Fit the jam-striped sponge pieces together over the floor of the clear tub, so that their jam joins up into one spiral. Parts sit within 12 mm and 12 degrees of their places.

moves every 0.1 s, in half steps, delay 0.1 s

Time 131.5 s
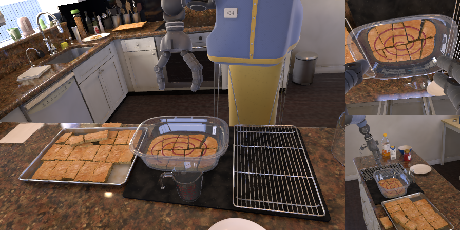C533 R490588430492595470592496460109t500433677i515565678m485565678e414477516

hold
hold
hold
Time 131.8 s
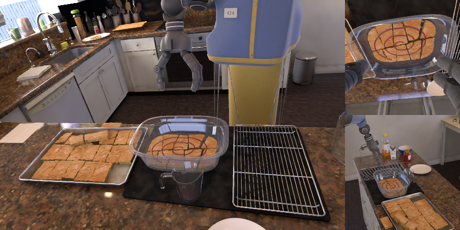C533 R490588430492595471592496460109t500433677i515565678m485565678e414477515

done
